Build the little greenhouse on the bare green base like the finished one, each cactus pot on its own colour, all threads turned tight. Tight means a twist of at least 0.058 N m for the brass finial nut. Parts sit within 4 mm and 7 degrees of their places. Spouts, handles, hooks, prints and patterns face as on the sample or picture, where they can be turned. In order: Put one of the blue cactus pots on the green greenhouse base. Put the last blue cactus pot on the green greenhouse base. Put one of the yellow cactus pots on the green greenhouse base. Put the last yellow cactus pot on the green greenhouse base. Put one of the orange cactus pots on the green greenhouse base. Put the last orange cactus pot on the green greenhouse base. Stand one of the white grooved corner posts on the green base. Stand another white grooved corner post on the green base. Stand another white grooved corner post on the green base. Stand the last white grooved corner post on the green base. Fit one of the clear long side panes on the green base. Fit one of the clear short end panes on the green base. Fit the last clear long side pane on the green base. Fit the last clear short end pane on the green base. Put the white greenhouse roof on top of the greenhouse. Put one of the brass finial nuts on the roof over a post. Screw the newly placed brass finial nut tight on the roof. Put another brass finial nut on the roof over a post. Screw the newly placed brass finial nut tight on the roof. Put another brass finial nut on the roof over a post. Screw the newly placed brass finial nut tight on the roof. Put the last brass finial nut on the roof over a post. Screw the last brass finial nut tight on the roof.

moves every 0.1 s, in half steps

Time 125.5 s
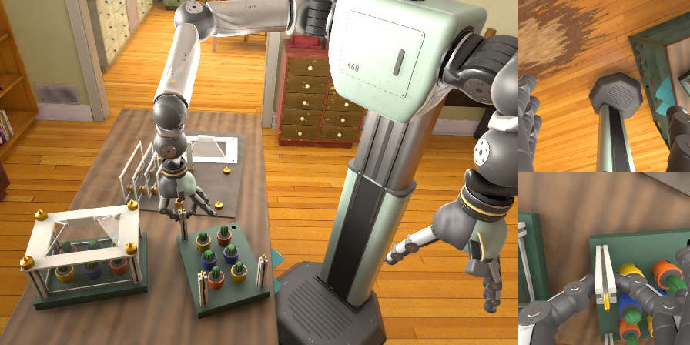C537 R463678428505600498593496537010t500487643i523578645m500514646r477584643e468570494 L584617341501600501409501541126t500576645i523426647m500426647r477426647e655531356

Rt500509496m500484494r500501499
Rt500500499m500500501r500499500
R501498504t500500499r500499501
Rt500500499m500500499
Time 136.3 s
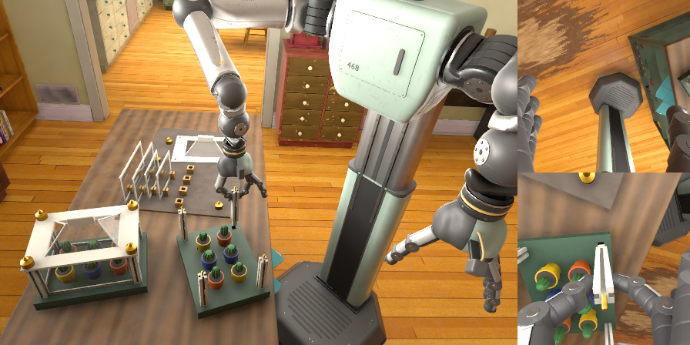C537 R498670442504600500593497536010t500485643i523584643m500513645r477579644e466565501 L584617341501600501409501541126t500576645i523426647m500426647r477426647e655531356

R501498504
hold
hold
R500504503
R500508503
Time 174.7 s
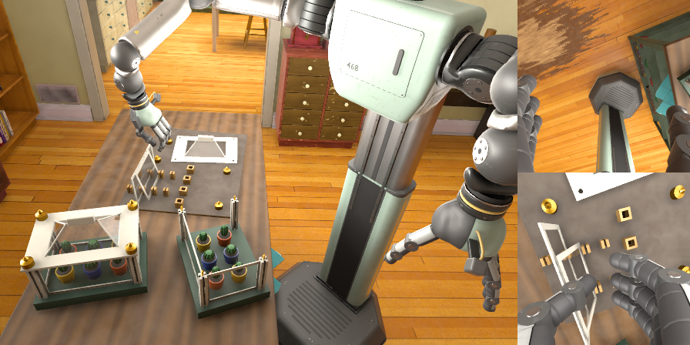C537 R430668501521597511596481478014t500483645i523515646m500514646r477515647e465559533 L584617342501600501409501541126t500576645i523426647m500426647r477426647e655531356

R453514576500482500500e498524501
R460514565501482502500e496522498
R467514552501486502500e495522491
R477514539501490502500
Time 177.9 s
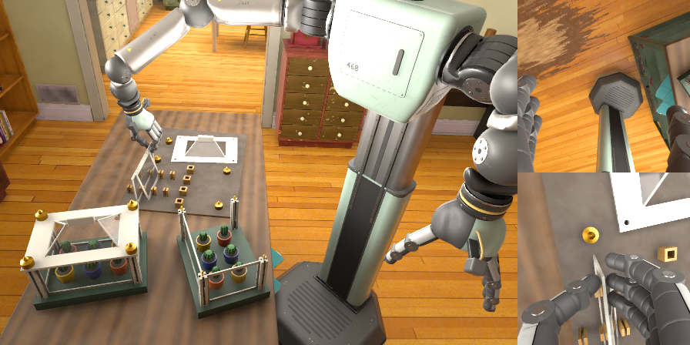C537 R421682516520597515598482491004t500488645i523510646m500509646r477508646e465572531 L584617342501600501409501541126t500576645i523426647m500426647r477426647e655531356

Rt500504500i500496500m500496500
Rt500499500i500496500m500496500r500499500
Rt500499500i500496500m500501500
Rt500504498i500500499m500499499r500497499
Rt500509496i500499498m500498498r500495498
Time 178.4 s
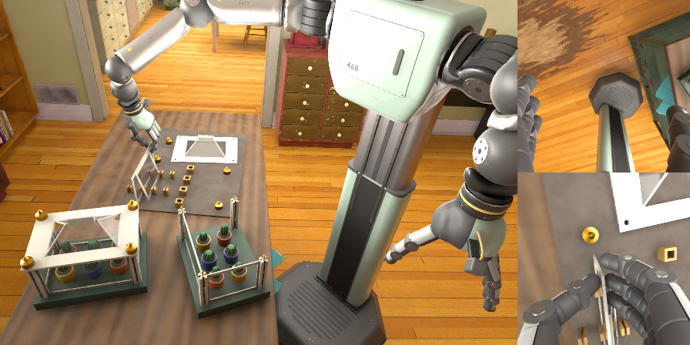C537 R421682516520597515598482492001t500489645i523506646m500507646r477507647e465572531 L584617342501600501409501541126t500576645i523426647m500426647r477426647e655531356

Rt500512495i500498498m500495498r500494497
Rt500510496
hold
Ri500499500m500494498r500493498
Rr500493497
hold
R502496503
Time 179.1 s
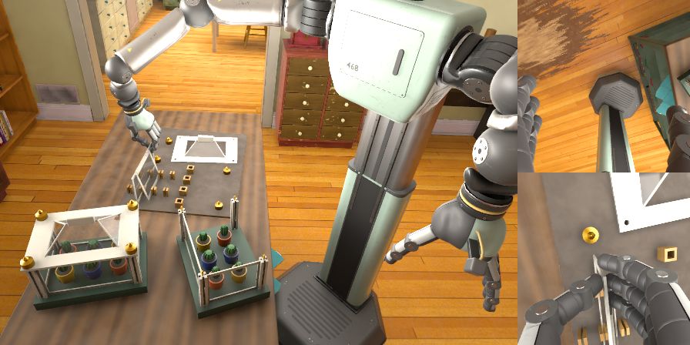C537 R421682516520597515598481492000t500491644i523503644m500507646r477507647e465572531 L584617342501600501409501541126t500576645i523426647m500426647r477426647e655531356

R503498510
R505498519
R505498526
R504496530
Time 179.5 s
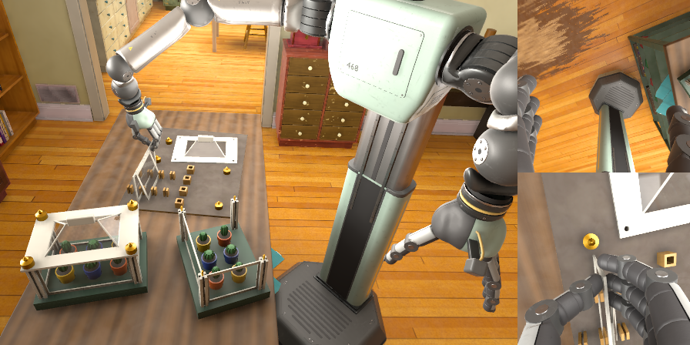C537 R421682519520597515598481492000t500491644i523503644m500507646r477507647e465571533 L584617341501600501409501541126t500576645i523426647m500426647r477426647e655531356

R503496533
R505498529
R505498522e503508510
R504498515501502502500e502512509
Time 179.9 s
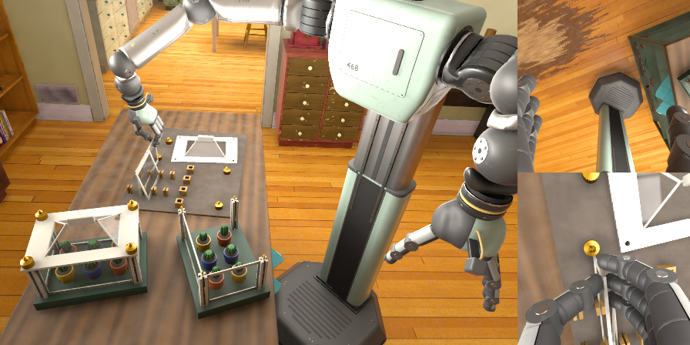C537 R421682525519597514598482492000t500491644i523503644m500507646r477507647e466572538 L584617342501600501409501541126t500576645i523426647m500426647r477426647e655531356

R502498509
Rt500506498m500495498r500495498
R503496500t500502499m500498499r500498499
Rt500500499m500501500r500501500
R502498493t500499500i500501500
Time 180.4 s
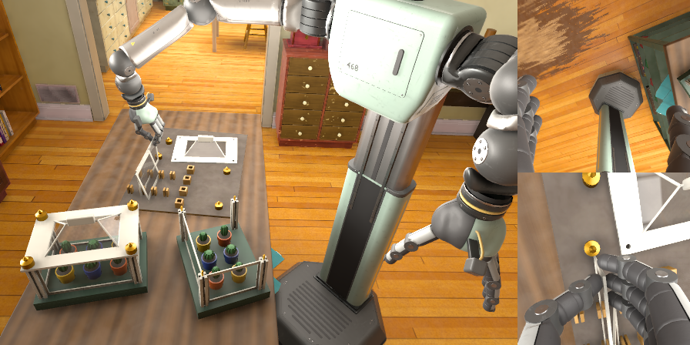C537 R421682526519597515598482491000t500490644i523503644m500508646r477508647e466572539 L584617342501600501409501541126t500576645i523426647m500426647r477426647e655531356

R502498483i500502500m500501500r500501500
R500498474t500499500m500501500
R501498469t500497500i500504500m500503500r500503500
R500498467t500494500i500507501m500505500r500506500
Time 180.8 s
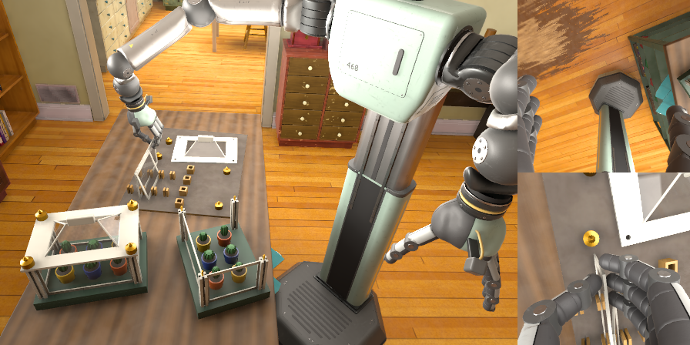C537 R421682521519597515598482491004t500489644i523505644m500510647r477510647e466573535 L584617342501600500409501541126t500576645i523426647m500426647r477426647e655531356

R502498473i500508502
R501498482t500497500
R503498490i500504501
R502498496m500501500
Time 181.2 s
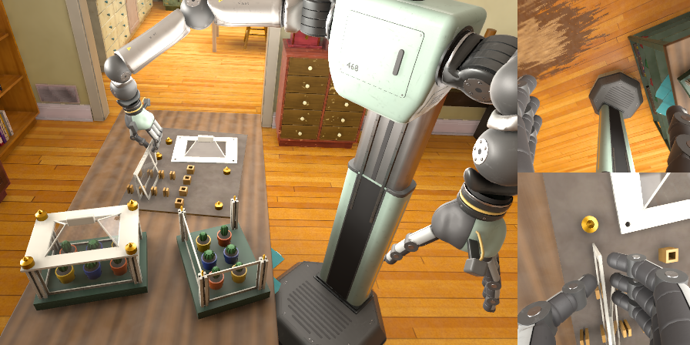C537 R421682517519597515598482491012t500484645i523513646m500514647r477515647e465573532 L584617341501600501409501541126t500576645i523426647m500426647r477426647e655531356

hold
R503498500
Rt500499500
hold
R503498498
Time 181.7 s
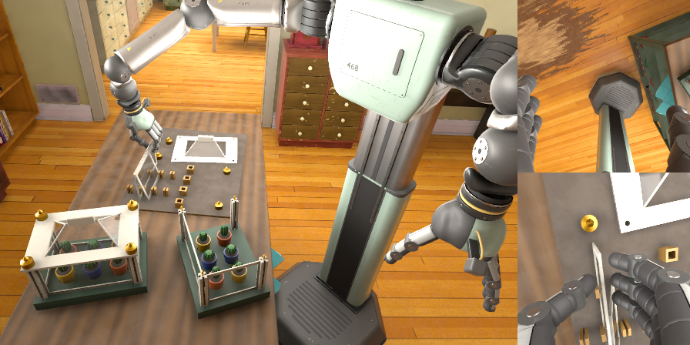C537 R421682516519597515598482491013t500484645i523514646m500515647r477515647e465573532 L584617341501600501409501541126t500576645i523426647m500426647r477426647e655531356

R503498495t500501500i500499500m500498500r500497499
Rt500504500i500496500m500495500r500494499
Rr500494500
Rt500504500i500496500m500495500r500495500
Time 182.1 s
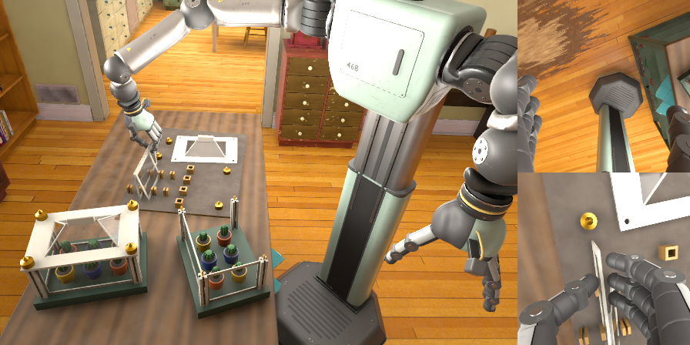C537 R421682516519597515598482491007t500487645i523511646m500511647r477510647e465573531 L584617341501600501409501541126t500576645i523426647m500426647r477426647e655531356

Rt500504500i500496500m500495500r500495500
Rt500504500i500496500m500495500r500495500
Rt500504500i500496500m500495500r500496500
Rt500499500i500498500m500499499r500499499
Rt500507497i500498499m500496498r500496498
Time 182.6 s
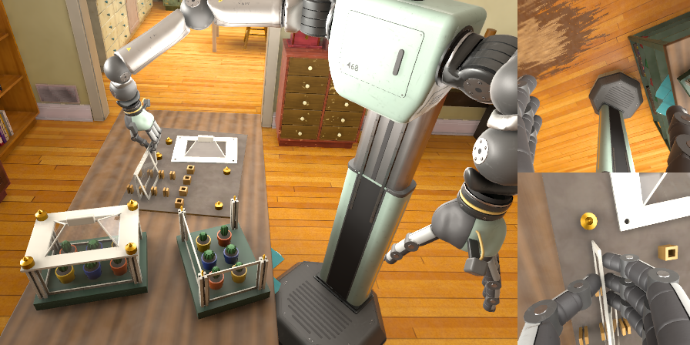C537 R421682516519597515598482491001t500488645i523507647m500507647r477507647e465573531 L584617341501600501409501541126t500576645i523426647m500426647r477426647e655531356

Rt500514493i500495497m500493496r500493496
Rt500519490i500492496m500491496r500490496
Rt500517491m500491496
Rm500490496r500490496
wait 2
R503488500
R504478502
